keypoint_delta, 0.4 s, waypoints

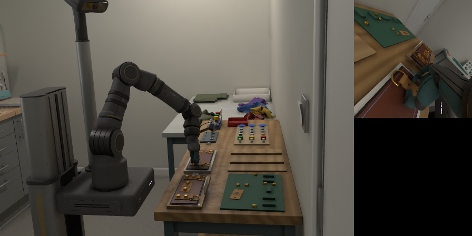R 47 526 1502, 8 100 -1, -19 0 -98, 12, tips 14 22 91, 15 56 92, 5 38 54. Base. Camera 546, -1 22 98, 100 6 0

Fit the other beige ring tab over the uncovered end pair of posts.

R500503500501501505500501496t500499500i500501500m500500500 B500500500
